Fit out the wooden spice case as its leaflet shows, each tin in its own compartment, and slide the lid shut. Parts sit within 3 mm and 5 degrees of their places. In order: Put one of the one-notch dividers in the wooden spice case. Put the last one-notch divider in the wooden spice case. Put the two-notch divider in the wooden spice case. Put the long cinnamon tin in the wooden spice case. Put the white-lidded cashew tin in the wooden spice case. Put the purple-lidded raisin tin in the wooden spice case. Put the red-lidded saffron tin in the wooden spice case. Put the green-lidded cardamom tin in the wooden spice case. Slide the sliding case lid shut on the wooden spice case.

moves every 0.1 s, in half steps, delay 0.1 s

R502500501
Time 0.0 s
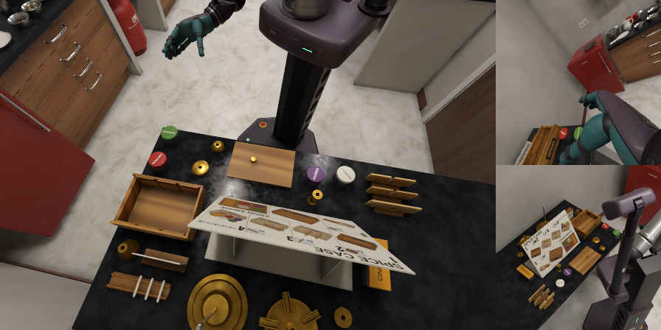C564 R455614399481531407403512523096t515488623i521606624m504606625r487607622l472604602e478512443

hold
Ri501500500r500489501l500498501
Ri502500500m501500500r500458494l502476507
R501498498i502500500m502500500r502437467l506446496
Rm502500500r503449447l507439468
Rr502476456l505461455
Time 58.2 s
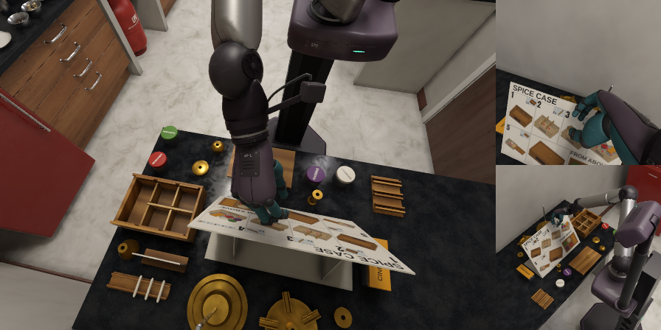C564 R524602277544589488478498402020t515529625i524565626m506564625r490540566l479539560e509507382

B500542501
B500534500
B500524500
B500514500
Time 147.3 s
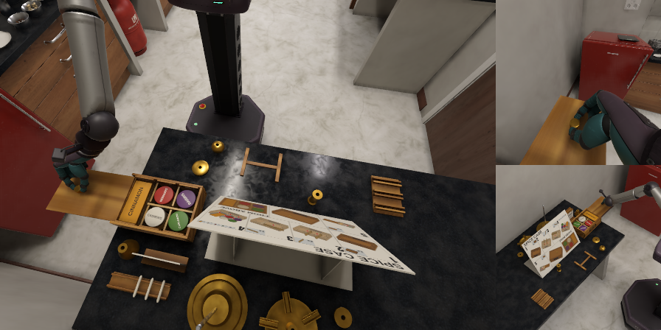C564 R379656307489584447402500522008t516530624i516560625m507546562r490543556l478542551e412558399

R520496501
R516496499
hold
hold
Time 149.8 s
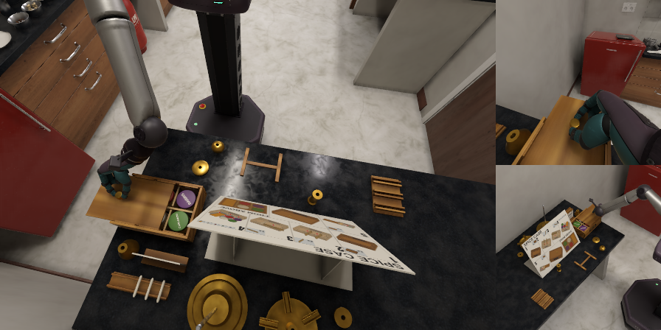C564 R413655301488584447402499521008t516530624i516560625m507546562r490543556l478542551e428558390

R575498487
R566498490
R551496493
R534496495
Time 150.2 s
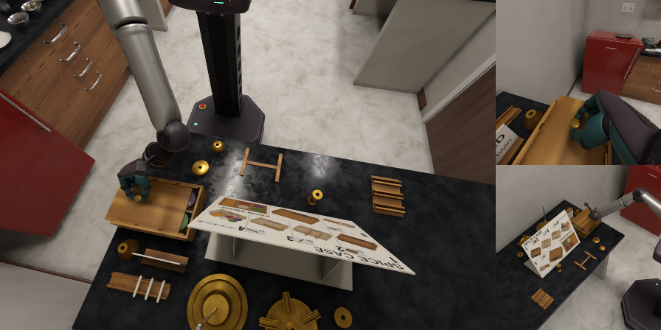C564 R426655298488584447402499521008t516530624i516560625m507546562r490543556l478542551e435560387

R520496497
R512498499
R506498501
hold
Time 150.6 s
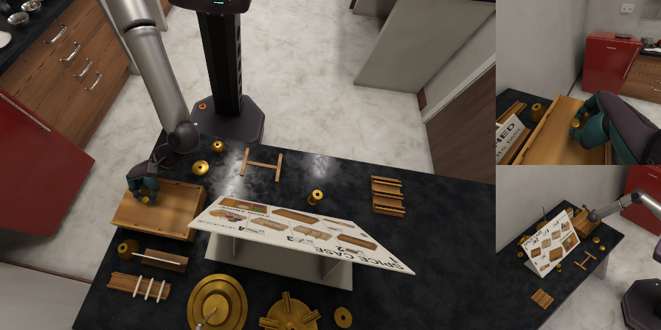C564 R430655298488584447402499522008t516531624i516561625m507546562r490543556l478542551e437560386

hold
Rt501507498i501492498
Rt500499500i500499500
Rt500498500i500502500
Rt500495500i500503499
Rt500489500i500510499m500500502r500499502l500499501
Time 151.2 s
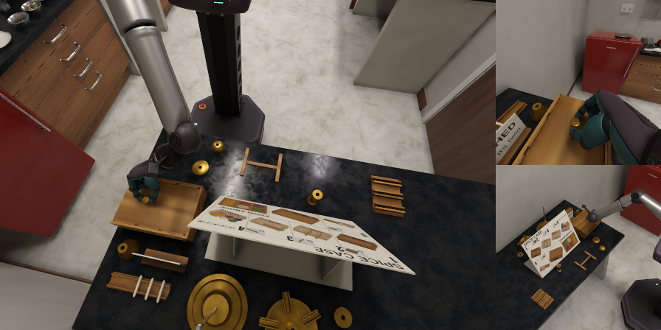C564 R430655297488584447402499521012t515529624i516566626m507546562r490543556l478542551e437560386

Rt500478501i500524499m500498506r500497503l501497503
Rt500469501i500534499m500498507r500499505l501498505
Rt500472500i500531498m500498508r500499503
Rt500480498i500517498m500500506r500500502l500500502
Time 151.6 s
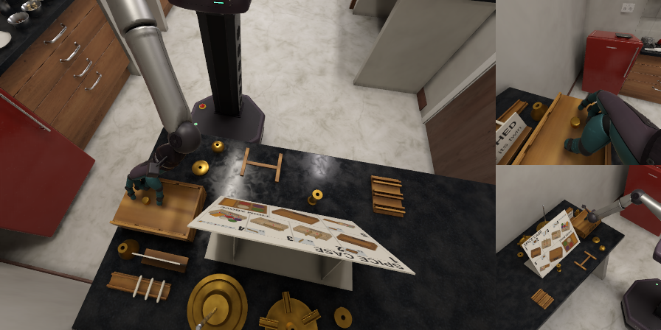C564 R430655297488584447402499521058t515498625i515600625m507543570r490541560l479539555e437560386

Rt500490498i500506499r500500504l500501503
Rt500495499
Rl500500503
Rm500500501r500500502
